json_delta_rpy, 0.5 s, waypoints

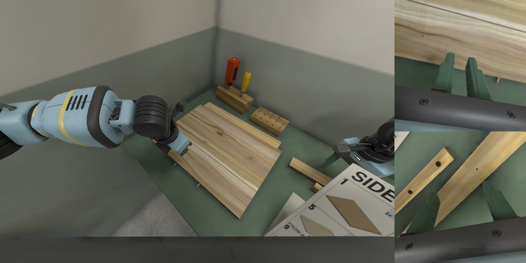R 383 -447 68, -5 5 -100, 97 22 -4, 63. L 466 52 101, 25 -22 -94, -67 -75 0, 18. Base. Head 0 50. Camera 191 0 515, 64 0 -77, 0 -100 0

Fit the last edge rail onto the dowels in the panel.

{"right": {"position": {"x": -32.8, "y": -46.6, "z": 16.2}, "rotation": {"roll": -2.3, "pitch": 2.0, "yaw": -34.8}}, "left": {"position": {"x": 0.1, "y": 0.0, "z": -0.1}}, "head": {"pan": 0.1, "tilt": -0.1}}
